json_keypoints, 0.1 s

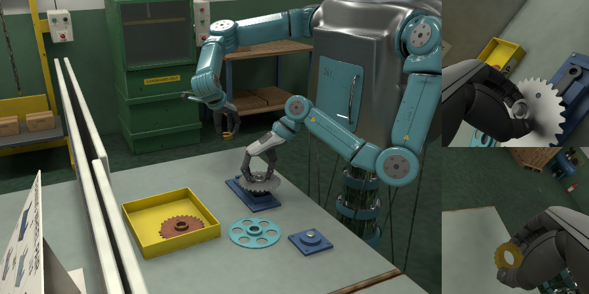R 393 -209 129, -1 0 -100, -88 -48 1, 35, tips 14 22 124, 21 73 125, 4 71 124. L 393 24 84, 0 0 -100, -97 24 0, 30, tips 15 -24 124, 22 -69 125, 4 -69 125. Base. Camera 880 951 624, -34 -85 -39, -92 39 -3
{"right": {"points": [394.1, -208.6, 248.8, 417.4, -196.0, 128.6, 369.1, -222.2, 129.1], "thumb": [14.2, 21.8, 124.2], "index": [20.6, 72.8, 125.3], "middle": [4.2, 70.7, 124.1]}, "left": {"points": [392.7, 24.7, 204.2, 368.7, 30.2, 84.1, 417.0, 18.5, 84.2], "thumb": [14.7, -24.3, 124.1], "index": [21.6, -68.9, 125.2], "middle": [4.2, -69.0, 124.9]}, "base": [0.0, 0.0, 0.000]}

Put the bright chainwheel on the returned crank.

{"right": {"points": [394.0, -208.6, 249.1, 410.8, -199.5, 129.0, 375.6, -218.6, 129.3], "thumb": [15.8, 41.6, 119.2], "index": [20.4, 59.5, 122.3], "middle": [4.6, 64.5, 122.3]}, "left": {"points": [392.8, 24.9, 187.2, 376.3, 28.5, 67.1, 409.9, 20.3, 67.3], "thumb": [17.2, -49.2, 116.2], "index": [20.9, -54.0, 120.8], "middle": [4.4, -61.2, 122.6]}, "base": [0.1, 0.0, 0.000]}
